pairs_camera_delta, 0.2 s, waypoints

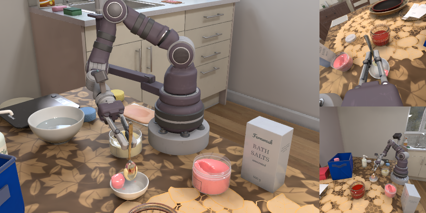R -68 71 727, 45 69 -56, -86 19 -47, 6. Camera 492, 1 -91 -41

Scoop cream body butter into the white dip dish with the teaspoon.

position x=-3 y=+0 z=+11 rotation rx=-7.1 ry=+10.0 rz=+0.7 grip=-6
